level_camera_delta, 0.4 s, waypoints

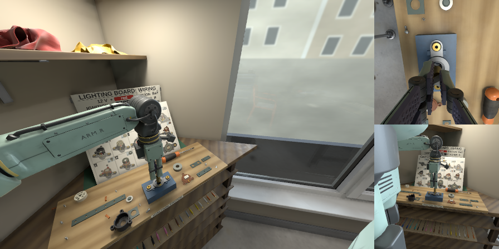R -116 367 322, 0 100 0, -53 0 85, 8. Base. Camera 485, 0 47 88, 100 0 0

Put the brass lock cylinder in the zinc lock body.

R500508500500500500498 B500500500
